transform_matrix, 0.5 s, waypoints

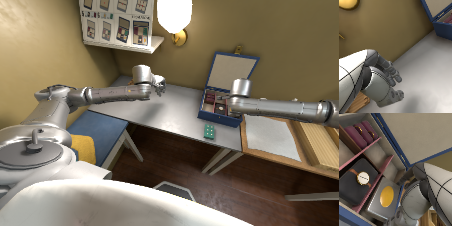R 660 -236 99, -9 -39 -92, 99 -9 -6, 56, tips 11 2 134, 16 99 136, 7 49 68, -11 47 60. L 634 222 133, 10 -1 -99, -99 12 -10, 17, tips 16 -34 134, 26 -67 136, 7 -67 135, -11 -43 71. Base. Camera 129 22 605, 60 17 -78, 28 -96 0
right matrix: 0.064 0.994 -0.088 0.660 0.915 -0.094 -0.393 -0.236 -0.399 -0.056 -0.915 0.099; gripper: 0.056; thumb: 0.011 0.002 0.134; index: 0.016 0.099 0.136; middle: 0.007 0.049 0.068; ring: -0.011 0.047 0.060
left matrix: -0.116 -0.988 0.102 0.634 -0.993 0.116 -0.015 0.222 0.003 -0.103 -0.995 0.133; gripper: 0.017; thumb: 0.016 -0.034 0.134; index: 0.026 -0.067 0.136; middle: 0.007 -0.067 0.135; ring: -0.011 -0.043 0.071
base: 0.000 0.000 0.000

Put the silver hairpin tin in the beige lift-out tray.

right matrix: 0.064 0.994 -0.087 0.660 0.915 -0.093 -0.392 -0.236 -0.398 -0.054 -0.916 0.088; gripper: 0.041; thumb: 0.013 0.044 0.129; index: 0.019 0.057 0.131
left matrix: -0.117 -0.988 0.102 0.633 -0.993 0.116 -0.015 0.222 0.003 -0.103 -0.995 0.133; thumb: 0.016 -0.033 0.134
